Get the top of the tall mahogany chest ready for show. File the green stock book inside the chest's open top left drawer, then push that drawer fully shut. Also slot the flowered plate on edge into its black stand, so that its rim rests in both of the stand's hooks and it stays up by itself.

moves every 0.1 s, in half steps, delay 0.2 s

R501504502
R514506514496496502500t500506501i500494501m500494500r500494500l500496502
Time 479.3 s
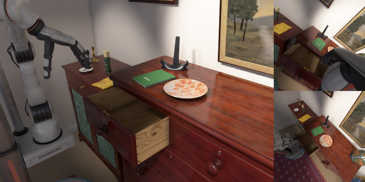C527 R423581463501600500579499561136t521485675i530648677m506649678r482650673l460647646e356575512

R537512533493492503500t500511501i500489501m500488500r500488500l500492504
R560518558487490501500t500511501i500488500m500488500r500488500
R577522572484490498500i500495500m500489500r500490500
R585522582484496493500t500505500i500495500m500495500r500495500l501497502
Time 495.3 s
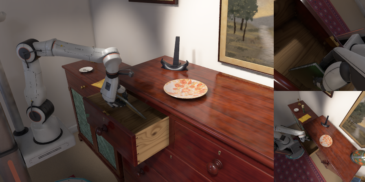C527 R474654518539573557441567454007t522551676i530579678m506579677r482578672l461577654e364576516

R502536506t499517494i499490497m500498499
R505546507t499515495i500491497
R504544505t498513495i500491497m500498499r500499500l500501501
R504544505t498512496i500491497m500498499
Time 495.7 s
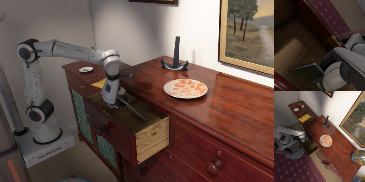C527 R475658518539573557441567454008t522551676i529580678m506580678r483578672l461578654e364576516

R504546505500502500500t498511497m500498499
R504546505t499510497i499492497l501497499
R504546505t499507498i499494498m500499500l501496499
R504544505498500505500t500504499i500499500r500499500l501497499
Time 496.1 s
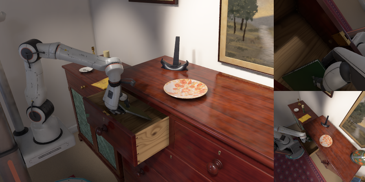C527 R476667519540572557442568455008t521551676i530580679m506581678r482580674l460582656e367576515

R504540505t501502499i501502500m500501500r500501500l501498499
R502540506499500507500t502502499i501503500m500502500r500502500l501498499
R502540506497500508500t502505499r500500499l501496499
R500534506496500510500t502506499i500501500m500502500r500501500l501496499
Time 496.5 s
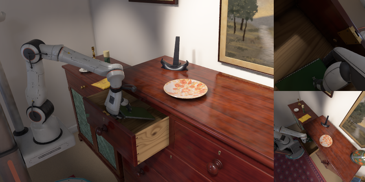C527 R478676520540572556442568455013t520545677i530580678m506580678r482581674l459586657e370576515

R493526505493500514500t502504499i500504500m500504500r500504500l501499499
R491516504492500516500t503500499i499512500m500511500r501511499l502507498
R489504505490500517500t503507498i499505499m500505500r500507499l502501498
R489498505490498517500t502501498i499507498m500507500r500505499l502506498
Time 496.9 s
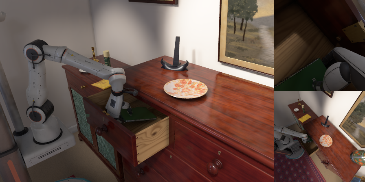C527 R477682520538575554440564453025t520538678i531586679m506583678r482583674l459590657e373577515

R484496504491498515500r500506500l501504499
R478498505492500512500t501494499i499508499m500509500r500512499l500510500
R471496508491500510500i499505500m500506500l499506500
R465496510493500509500t500490501i500509500m500509500r500511499l499509500
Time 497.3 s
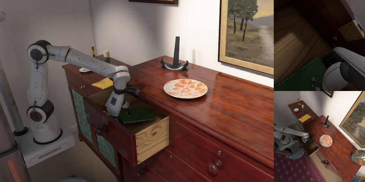C527 R474683521530582549433554449036t522538676i530597677m506592678r482594673l462596655e377578516

R464498512496500506500t499494501i501502500m500505500r500505500l500505500
R463500511498498505500t499493501i501504501m500508500r500505501l500508500
R467500509498498505500t499497501r500501501
R481502506t499498500m500503500l500503500
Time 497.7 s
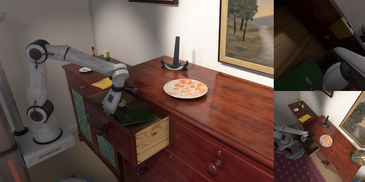C527 R467682523525586545430548447055t522529676i529607677m506603678r482607672l461606655e373577517

hold
hold
R499502498
hold
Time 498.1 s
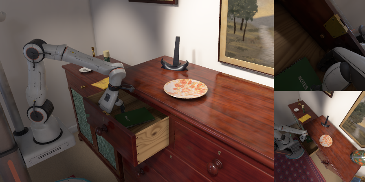C527 R463682525523587544430546446061t521526677i530608678m506608678r482608673l461611655e371577517

hold
R503476501500500494500t500506500i500494500m500494500r500494500l500494500
R509448501502498488500t500512500i500488500m500488500r500488500l500488500
R520426492501494487500t500512500i500487500m500488500r500488500l500488500
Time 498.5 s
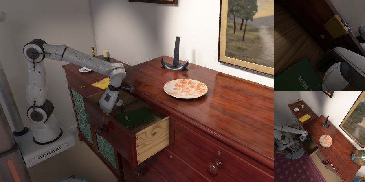C527 R463682524522587544429546446061t521526677i530608678m506608678r482608673l461611655e371577517

R531422476502492488500t500501500i500499500m500499500r500494500l500495500
R528424456503492492500t501506499i500496499m500498499r500495500l500496500
R516428439504494494500t500501500i500496500m500497500r500497500l500498500
R506432429506496493500t500503500i500495500m500495500l500497500
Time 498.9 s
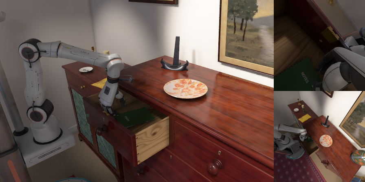C527 R467667522529584545436552444038t521537677i530596678m506596678r482596673l461599655e366576517

R496438422505498491500t500501500i500499500m500499500l500499500
R490444418504500490500t501512497i500494498m500497499
R485448420506500489500t500501500i500499500m500499500
R481452415508502484500t500502500i500498500m500499500
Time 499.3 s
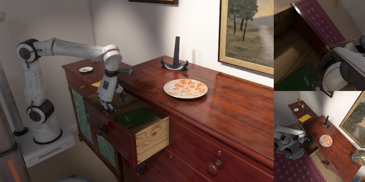C527 R469651507531581549440557444033t522539676i530592678m506593678r482593673l461596655e364576515

R477460412507506480500t500507498i500496499m500498499
R473466412505508476500t500498501i500502500m500500501
R471474412504510472500m500500501
R468484410503512471500
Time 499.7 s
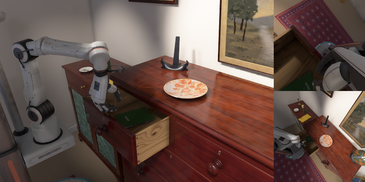C527 R466640488541574554447567448024t522545675i530589677m506592677r482593673l461596655e358575515

R466494410501514471500
R466512410499516472500
R469534418500516474500
R476562434502514484500
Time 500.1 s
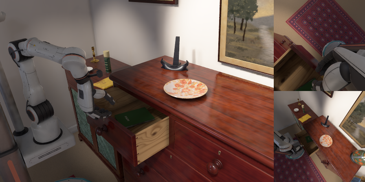C527 R460634468560561552459579454029t522541677i530592678m506592678r482593673l461596655e352575518

R484584455506510493500
R493600477510506503500
R498602490515504509500
R501588497513502512500
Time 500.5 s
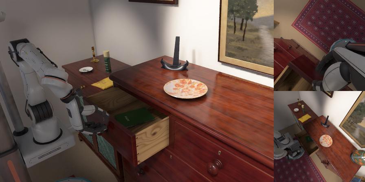C527 R455645452571550549467586460030t522541677i530592678m506592678r482593673l461596655e353575518

R501566502510502509500
R500538504
hold
R499502503499500503500
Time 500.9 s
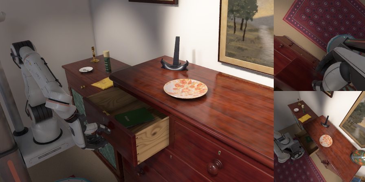C527 R455663451569549553462587469030t522541677i530592678m506592678r482593673l461596655e359575510

hold
hold
R513502512
R529502523
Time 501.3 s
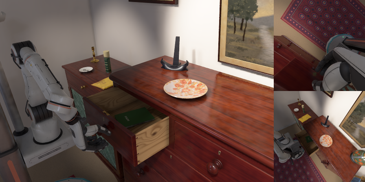C527 R455665451569550553460587470030t522541677i530592678m506592678r482593673l461596655e360576509

R535502527
R533502528
R535502529
R542502535t499495501
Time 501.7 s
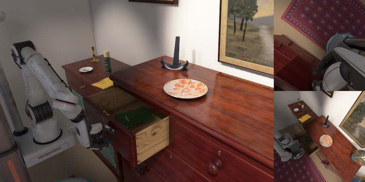C527 R460665455569550553460587470030t522541677i530592678m506592678r482593673l461596655e361576509

R557506546t499488503
R569508554t499482505
R577508562t499477506
R580508565t499475506
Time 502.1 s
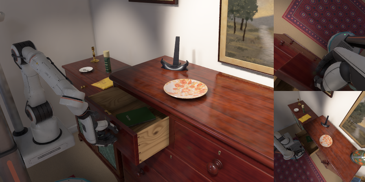C527 R466664459569550553460587470015t522556672i530592678m506592678r482593673l461596655e362576509

R579506563t498472506
R579504561t498470506
R576502560t498469506
R573502559t498468506
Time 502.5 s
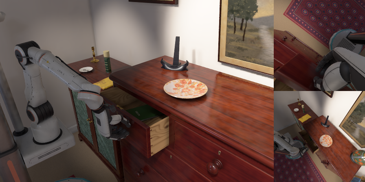C527 R481665471569550553460587470018t522552673i530592678m506592678r482593673l461596655e366576508

R567500553499500498500t498466505
R560498547t498466505
R551498542t498466504
R545498536t498466503
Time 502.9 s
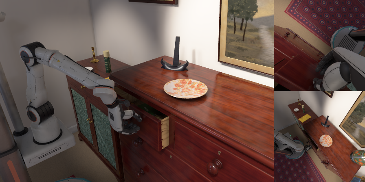C527 R494665481568551553459586470023t522547675i530592678m506592678r482593673l461596655e372578507

R538496530t498468502
R531496524
R524498523
R521498520
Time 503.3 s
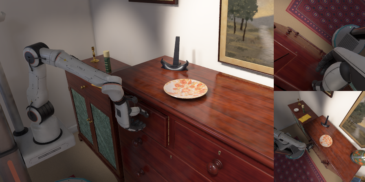C527 R501665486569550552460586470031t521540677i530592678m506592678r482593673l461596655e376579507

R519498516t498476502
R519498516
R519498516t498478501
R519498516t498479501
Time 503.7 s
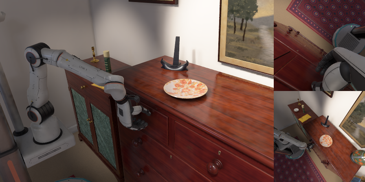C527 R503665488569550553460587470034t521537677i530592678m506592678r482593673l461596655e378579507

R519498516t498480501
R518498518t499480502
R518500517
Rt499479502
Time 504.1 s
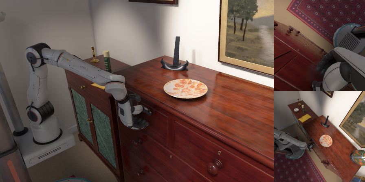C527 R505665488569550553460587470032t521539677i530592678m506592678r482593673l461596655e378579507

hold
Rt500479502
R512500514t500478502i500501500m500502499r500502500l500501500
R496488502500506500500m500502500
R478470487500512496500r500501500
R462440475504518490500t499482502
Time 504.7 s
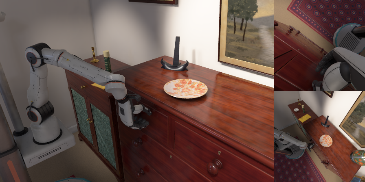C527 R505665489569549552460587471032t521540676i530593678m506593678r482594673l461596655e378579507

R456420470507522484500t500496501
R467406477511526478500t501514499
R484400487518528475500t501519498
R501408497524530475500
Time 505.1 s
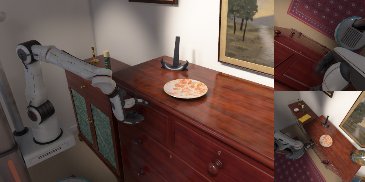C527 R498649483581539543466592480051t521521679i530593678m506594678r482594673l461597655e366576511

R513424506529528475500t500507499
R521438509533528476500t500503500
R521452509537526479500
R523462510537526481500
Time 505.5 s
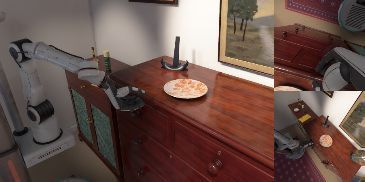C527 R499628482595515528482598506034t522538677i530593678m506594678r482594673l461597655e354575517

R526466511538524482500t500499500i500502501m500501500r500501500l500502500
R529472512539524484500
R531478513539524484500t500498500i500503500m500502500r500503500l500503500
R535480516539524484500t500494500i500506500m500506500r500507500l500506500
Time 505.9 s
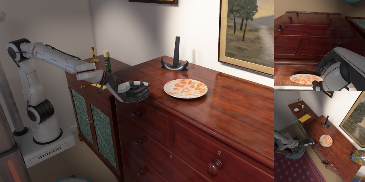C527 R505618483599496509500593536034t522539677i530594678m506594678r482595673l461598655e351575519

R538480519540524486500t500498500i500501500m500502500r500502500l500501500
R541484520540524488500t500494500i500505500m500505500r500505500l500505500
R543486521540526488500t500499500i500501500m500501500r500501500l500501500
R548486524539526491500t500493500i500507500m500507500r500507500l500507500
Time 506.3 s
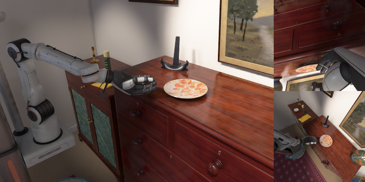C527 R514612485598485484522574563043t521534677i530598678m505599678r482600673l461602655e351575518

R553484528539526491500t500499500i500501500m500501500r500501500l500501500
R557486529538528493500t500494500i500506500m500506500r500505500l500506500
R560488532540528497500t500499500i500501500m500501500r500501500l500501500
R566488534539528499500t500493500i500506500m500506500r500506500l500506500
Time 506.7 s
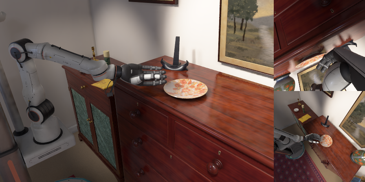C527 R524608488591487462539554575051t521530677i530603678m505603678r482604673l461606655e354575517

R568488535537530500500t500499500i500501500m500501500r500501500l500501500
R571490536536530503500t500494500i500506500m500506500r500506500l500506500
R571492536536528505500t500499500i500501500m500501500r500501500l499501500
R573492537537528507500t500494500i500506500m500506500r500506500l499506500
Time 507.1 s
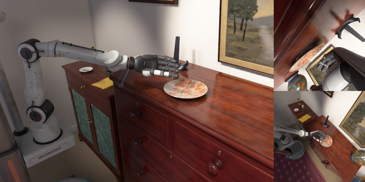C527 R538606494579502439557531576060t521526677i530607678m505607678r482608673l461611655e365576516

R574492535537528507500t500499500i500501500m500501500r500501500l500501500
R571494532537524507500t500494500i500506500m500506500r500506500l500506500
R569498526537520507500t500490500i500510500m500510500r500510500l500510500
R563512522535518507500t500484500i500515500m500515500r500515500l501510500
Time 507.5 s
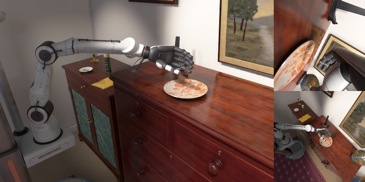C527 R555605501561530427574512566070t521521677i530612679m505613678r482613673l461617655e389583519

R561528518532516509500t500482500i500517500m500517500r500517500l501510498
R546542514525512509500t500482499i500516499m500517499r500517500l500514495
R524548505515506509500i500512499m500512499r500512499
R504534500506502504500t500493500l499508496
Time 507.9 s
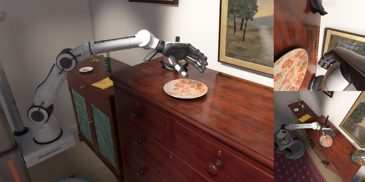C527 R566610505549551429581503558106t521503677i530631679m505630679r482631673l462630654e406592521

R497514499l499504498
hold
hold
hold
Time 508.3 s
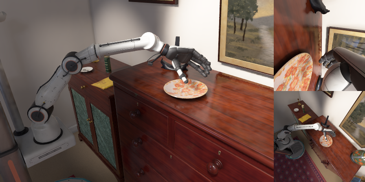C527 R568617505546556431582503557125t521493677i530639678m505639678r482640672l461636651e412597521

hold
hold
R494500500
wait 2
R496500500
hold
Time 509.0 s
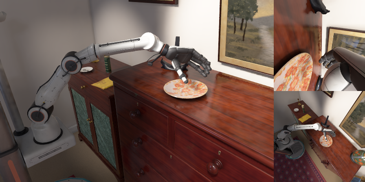C527 R568617505546556431582503557125t521493677i530639678m505639678r482640672l461637651e411596521

R496504500
R493524505
R492540507500498500500
R490544506
R485536500
R479522491
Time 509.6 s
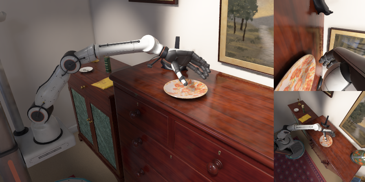C527 R567621506546556431582503558125t521493677i530640678m505639678r482640672l461637651e410595521

R474508485
R470502480
R465502478
R458500472
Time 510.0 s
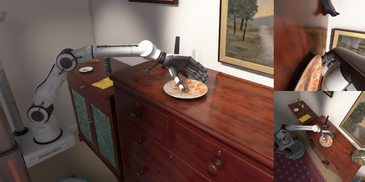C527 R564626505547555431582503558125t521493677i530640678m505639678r482640672l461637651e405592520

R452500466i499497501
R447500461i499496501
R447500459
R447500459i500495501
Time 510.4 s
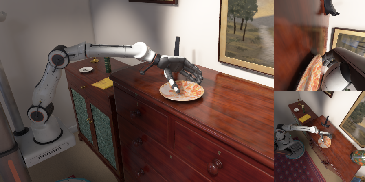C527 R556627499547555431581503558126t521493677i530642677m505639678r482640672l461637651e397586518

R447500461
R449500465i500496501
R454500467
R463500474i500497501
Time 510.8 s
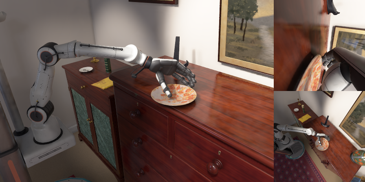C527 R545626490547555432581502558125t521493677i530640678m505639678r482640672l461637651e386581516

R473500481
R485502491
Ri500498501
hold
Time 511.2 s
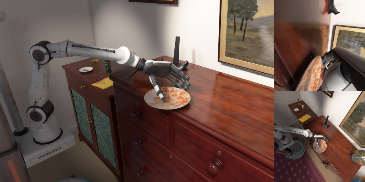C527 R537626484547556432581502558125t521493677i530639678m505639678r482640672l461637651e379579515

Ri500499500
hold
R498496501
R500472506495498493500i500501500
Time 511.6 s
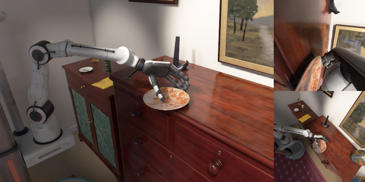C527 R537626484547556431582503558124t521493677i530638679m505639678r482640672l461637651e379579515

R497450508488494486500t501502500i500499500m500496501r500496500l500496502
R472442496477490479500t501508499i500493499m500491500r500490500l500491504
R448450484468484479500t500511500i500490499m500488500r500487500l500488504
R440466481464478480500t500511500i500490500m500488500r500487500l500489502
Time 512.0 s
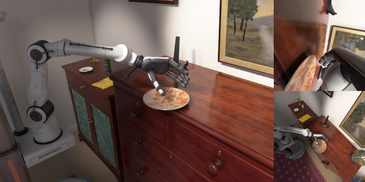C527 R536619484552547429580501560121t521495677i530637679m505637678r482638672l461634652e376578515

R447482481464476485500t500512500i500489500m500488500r500487500l500489500
R461496483468478491500t500511500i500488500m500488500r500487500l499490500
R471502488474480495500t500510500i500489500m500488500r500488500l499489500
R475504491476480499500t500510500i500488500m500488500r500488500l500488500
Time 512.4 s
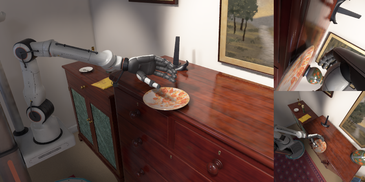C527 R526609480569520431569508572090t521510677i530622678m505621678r482620672l462618655e360575516

R473502487471476499500t500510500i500488500m500488500r500488500l500496500
R472500483466472501500t500510500i500488500m500494500r500495500l500496500
R472500483464470506500t500510500i500495500m500495500r500496500
R476500484464470508500t500501500m500499500
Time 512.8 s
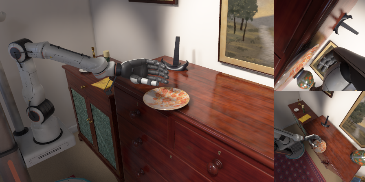C527 R520608478581504442556523580062t521522677i530606678m505605678r482604672l461607655e354575517

R477500481463470509500t500508499i500495499m500495499
R479498480463470511500t500503500i500498500m500498500
R482498483461472511500t500507499i500496500m500498500
R484498483461472511500t500500501i500501500
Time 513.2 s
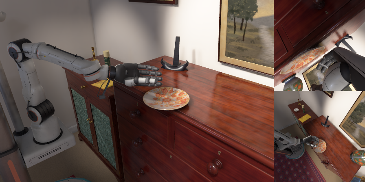C527 R515607476593495464534549580049t521530676i530600678m505601677r482602672l461605655e352575518

R485498484461474511500
R484496483461474509500t500498500
R485496484463472509500
R485498484463470509500
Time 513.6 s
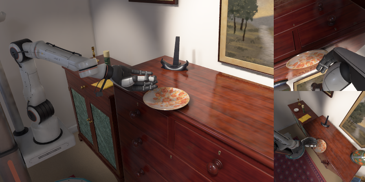C527 R512606474599496486512574567047t521532677i530600678m505601678r482602672l461605655e355575516

R487498484462470507500m500501500
R487498484461470505500
R485498484461470505500
R485498484464468506500
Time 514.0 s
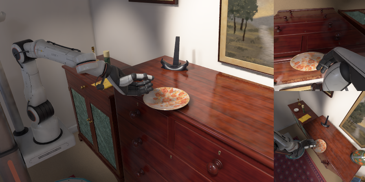C527 R508606472600502509494590543048t521531676i530601678m505601678r482602672l461605655e359575513

R485500484464466506500
R482502483465466504500
R481504484467466503500
R478510483467464505500
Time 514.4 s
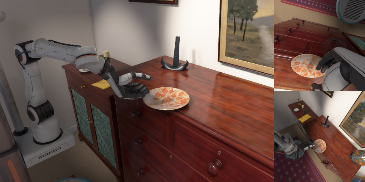C527 R504607469594513532482598513048t521531676i530601678m505602678r482602672l461605655e364576510

R475520482469462508500
R475532482471462509500
R480554487481464512500
R484574493489470515500
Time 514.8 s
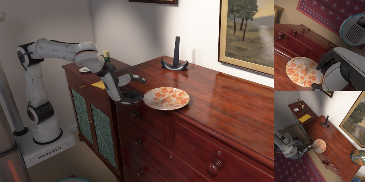C527 R498611466581528552477596483048t521531676i530601678m505602678r482602672l461605655e369577506

R493574499497480514500
R500556504499488509500
R502532506500494504500
R500512504501498502500
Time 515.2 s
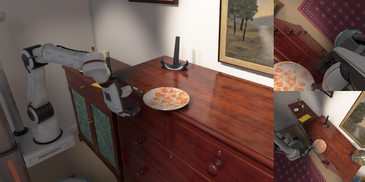C527 R494626465565540564472592471048t521531676i530601678m505602678r482602672l461605655e375579500

hold
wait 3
R501502502
R502502504
hold
